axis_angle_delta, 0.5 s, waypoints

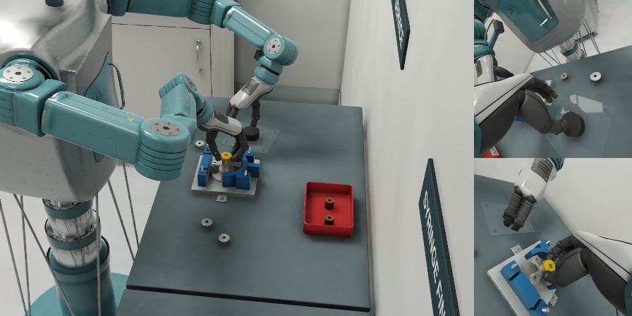R 418 1 72, 0 1 -100, 97 26 0, 20, tips 14 30 124, 24 64 125, 6 65 125. L 444 154 53, 0 0 -100, 71 71 0, 52, tips 15 -14 124, 23 -80 126, 6 -80 125. Base. Camera 600 -1296 1062, -9 79 -61, 99 12 0

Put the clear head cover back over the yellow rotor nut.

right position: 0.1 0.1 0.1; rotation: -0.01 0.00 -1.00 29.1; gripper: 0.5; thumb: 0.2 1.3 -0.4; index: -0.1 -0.6 -0.1; middle: 0.0 -0.5 -0.2
left position: 0.0 0.0 0.0; gripper: 5.1; thumb: 0.0 0.0 0.0; index: 0.0 0.0 0.0; middle: 0.0 0.0 0.0
base: 0.0 0.0 0.0
